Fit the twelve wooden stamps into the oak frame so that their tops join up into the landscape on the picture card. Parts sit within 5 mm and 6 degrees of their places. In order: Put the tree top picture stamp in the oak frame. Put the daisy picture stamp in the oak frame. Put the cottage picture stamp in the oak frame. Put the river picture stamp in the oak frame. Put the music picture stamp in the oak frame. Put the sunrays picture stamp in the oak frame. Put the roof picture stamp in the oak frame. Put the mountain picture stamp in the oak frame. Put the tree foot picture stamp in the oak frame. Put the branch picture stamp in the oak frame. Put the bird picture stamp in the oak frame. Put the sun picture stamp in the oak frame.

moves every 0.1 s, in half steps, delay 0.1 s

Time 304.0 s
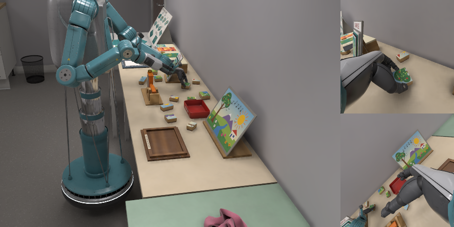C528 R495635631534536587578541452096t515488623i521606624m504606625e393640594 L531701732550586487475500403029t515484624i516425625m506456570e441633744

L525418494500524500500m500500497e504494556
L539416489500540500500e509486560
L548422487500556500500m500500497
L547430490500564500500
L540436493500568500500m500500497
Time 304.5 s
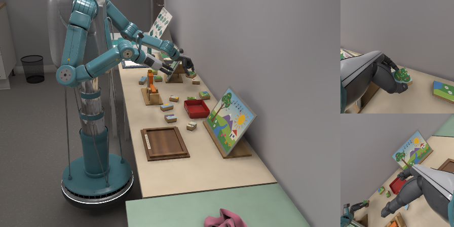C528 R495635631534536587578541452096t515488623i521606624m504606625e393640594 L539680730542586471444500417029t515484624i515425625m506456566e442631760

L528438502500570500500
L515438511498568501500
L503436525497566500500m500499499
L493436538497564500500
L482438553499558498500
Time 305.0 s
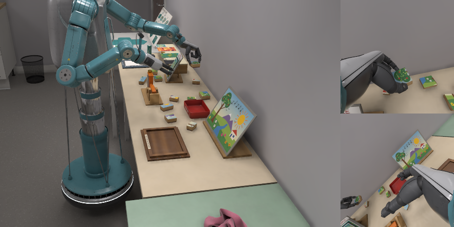C528 R495635631534536587578541452096t515488623i521606624m504606625e393640594 L543664732517586452406500466029t515484624i515425625m506456563e446620778

L474438563500550500500
L471442566498542501500
L474450566498532501500
L479462560498522501500
L484472549498514501500
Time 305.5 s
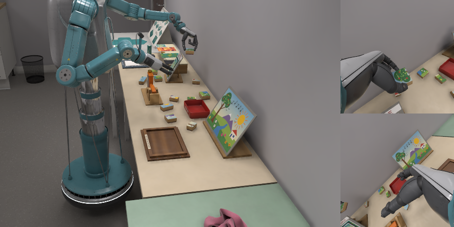C528 R495635631534536587578541452096t515488623i521606624m504606625e393640594 L535649748498586449400500504029t515484624i515425625m506455563e443607795

L491484531
hold
hold
L500500500
hold
B499498495
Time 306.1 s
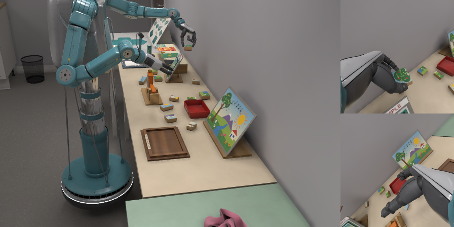C528 R495635631534536587578541452096t515488623i521606624m504606625e393640593 L533646753495586449400500508029t515484624i515425625m506455563e441605798

B496491483
L500498497 B492483467
B488476453
B485470442
B483467436
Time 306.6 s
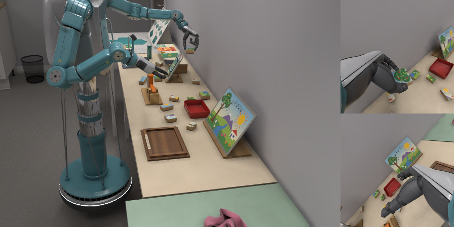C528 R487635615542537583573541445096t515488623i521606624m504606625e382640587 L536646732490586449402500518029t515484624i515425625m506455563e449605786

B482467434
B483468437
B486472444
B489478455
B492485469
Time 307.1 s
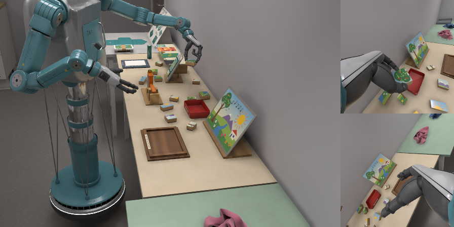C528 R457635575561536571557541429096t515488623i521606624m504606625e349640573 L534646677479586453409500541029t515484624i515425625m506455563e463605750

B496492485
B499495491
B500490483
B500481466
B499472451
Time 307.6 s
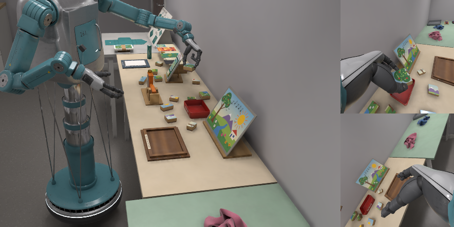C528 R446635564566537565551541425096t515488623i521606624m504606625e338640571 L532646660475586455412500548029t515484624i515425625m506455563e466605738

B498466441
B497462436
B497461435
B497464438
B498469445
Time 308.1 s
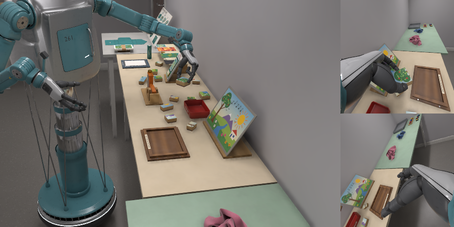C528 R415635533579537549533541415096t515488623i521606624m504606625e312640564 L520646607465586462426499567029t515484624i515425625m506455563e474605698

B499475456
B499483470
B499493487
hold
Lt500484497i502517497
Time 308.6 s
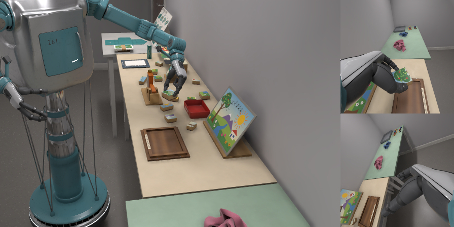C528 R392635516586536537520542411096t515488623i521606624m504606625e294640563 L506646574460586468436499577029t515484624i515425625m506455563e474605672

hold
L498500497
hold
hold
hold
